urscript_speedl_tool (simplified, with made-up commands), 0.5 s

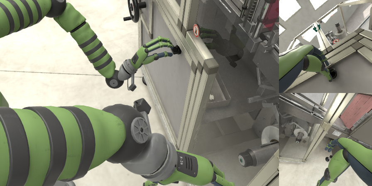R 76 532 180, 0 100 0, 99 0 -10, 118, tips 15 -28 141, 23 110 144, 6 110 144. L 105 710 777, 96 0 29, 0 100 0, 33, tips 15 -18 147, 23 -66 144, 6 -65 143. Camera 1483, -1 78 62, 100 2 0

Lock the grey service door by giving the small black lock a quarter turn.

right: speedl(in_tool([0.000, 0.000, 0.000, 0.00, 0.00, 0.00]), a=5)
right: rq_move(0)
right: set_thumb([0.000, 0.000, 0.000])
right: set_index([0.000, 0.000, 0.000])
right: set_middle([0.000, 0.000, 0.000])
left: speedl(in_tool([0.002, 0.000, 0.008, 0.00, 0.01, 0.00]), a=5)
left: rq_move(205)
left: set_thumb([0.000, -0.012, 0.001])
left: set_index([0.000, 0.012, 0.000])
left: set_middle([0.000, 0.010, 0.000])
